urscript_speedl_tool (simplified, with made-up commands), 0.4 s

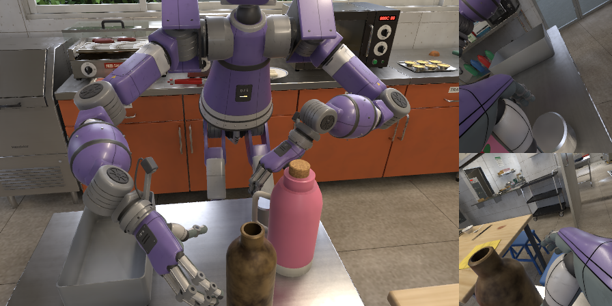R -31 456 409, 79 58 17, 20 0 -98, 96, tips 14 -28 114, 21 122 114, 4 122 115, -12 123 111. L 111 527 726, -2 100 1, 92 2 40, 96, tips 15 12 123, 21 -105 124, 4 -106 125, -13 -106 121. Base. Camera 633, 0 50 86, 100 0 0

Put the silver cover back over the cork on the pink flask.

right: speedl(in_tool([-0.001, 0.000, 0.001, 0.00, 0.00, 0.00]), a=5)
right: rq_move(0)
right: set_thumb([0.000, 0.000, 0.000])
right: set_index([0.000, 0.000, 0.000])
right: set_middle([0.000, 0.000, 0.000])
right: set_ring([0.000, 0.000, 0.000])
left: speedl(in_tool([-0.001, -0.022, 0.029, -0.03, -0.03, 0.05]), a=5)
left: rq_move(0)
left: set_thumb([0.000, 0.000, 0.000])
left: set_index([0.000, 0.000, 0.000])
left: set_middle([0.000, 0.000, 0.000])
left: set_ring([0.000, 0.000, 0.000])
set_base([0.000, 0.000, 0.000])
